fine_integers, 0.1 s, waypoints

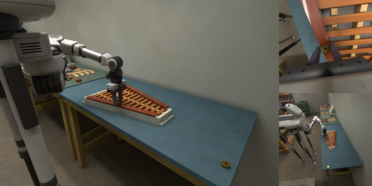R 566 -13 67, 0 0 -100, 99 13 0, 35. Base. Camera 37 -654 468, 69 62 -39, 67 -75 -1
56564,-1290,6748,20748,23559,30,3525,0,0,0

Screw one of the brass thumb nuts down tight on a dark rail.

56592,-1277,6740,20825,23494,21,26,38,31,1
